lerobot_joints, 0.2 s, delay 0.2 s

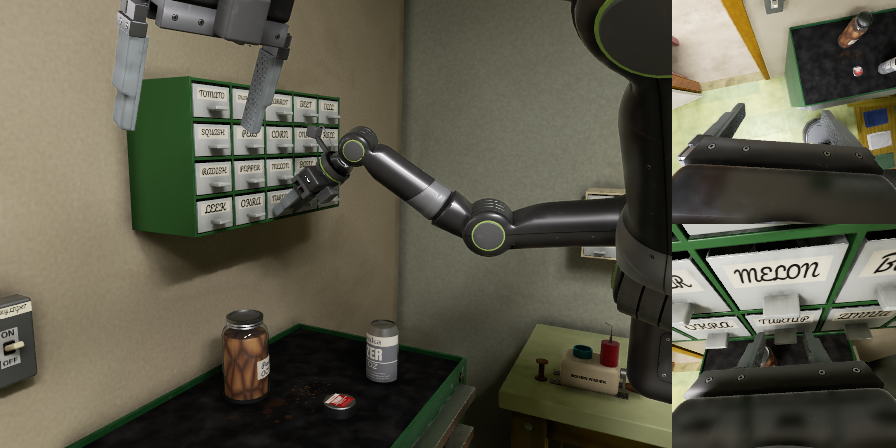R joints 85 -8 46 -3 -76 -162, 805 50 389, 77 13 -62, 17 -99 0, 54. L joints 13 130 73 -47 88 -17, 423 563 550, 43 -4 -90, -12 -99 -1, 110. Torso joints 915. Camera 38 852 530, 61 -77 -16, -78 -62 0
{"right_j1.pos": 85.2, "right_j2.pos": -7.9, "right_j3.pos": 45.9, "right_j4.pos": -3.1, "right_j5.pos": -75.8, "right_j6.pos": -162.2, "right_grip.pos": 49, "left_j1.pos": 12.6, "left_j2.pos": 129.8, "left_j3.pos": 73.3, "left_j4.pos": -47.0, "left_j5.pos": 87.6, "left_j6.pos": -16.6, "left_grip.pos": 100, "t1.pos": 915.2}

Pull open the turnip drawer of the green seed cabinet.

{"right_j1.pos": 85.6, "right_j2.pos": -7.9, "right_j3.pos": 44.9, "right_j4.pos": -3.0, "right_j5.pos": -75.0, "right_j6.pos": -161.9, "right_grip.pos": 25, "left_j1.pos": 12.6, "left_j2.pos": 129.9, "left_j3.pos": 73.2, "left_j4.pos": -47.0, "left_j5.pos": 87.6, "left_j6.pos": -16.6, "left_grip.pos": 100, "t1.pos": 915.2}
